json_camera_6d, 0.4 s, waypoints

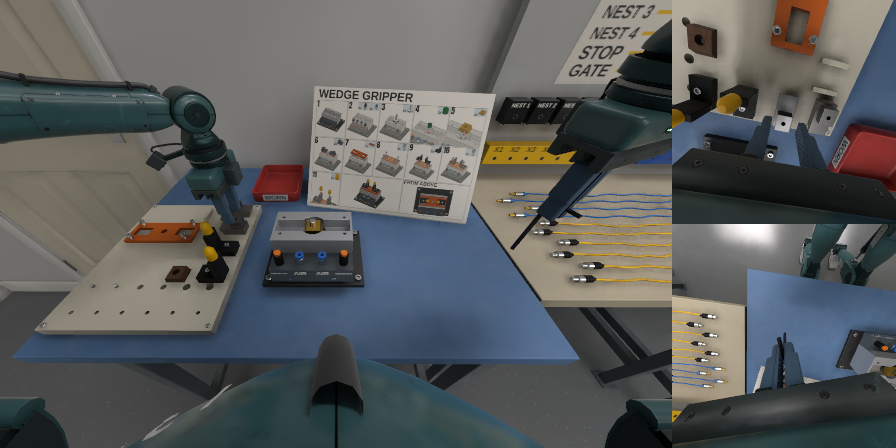R 275 -21 281, -1 71 70, -93 24 -26, 4. L -232 -27 497, 0 73 68, 0 -68 73, 34. Base. Head 0 43. Camera 1245, 0 -73 -68
{"right": {"position": [0.275, -0.021, 0.281], "rotation": [0.356, 0.659, -0.662, -0.934, 0.245, -0.258], "gripper": 0.004}, "left": {"position": [-0.232, -0.027, 0.497], "rotation": [-1.000, 0.002, 0.003, 0.001, -0.683, 0.731], "gripper": 0.034}, "base": [0.000, 0.000, 0.000], "head": [0.001, 0.751]}

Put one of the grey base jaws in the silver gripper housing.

{"right": {"position": [0.275, -0.021, 0.281], "rotation": [0.356, 0.659, -0.662, -0.934, 0.245, -0.259], "gripper": 0.000}, "left": {"position": [-0.229, -0.009, 0.514], "rotation": [-1.000, 0.008, -0.003, -0.008, -0.689, 0.725], "gripper": 0.034}, "base": [0.000, 0.000, 0.000], "head": [0.002, 0.750]}
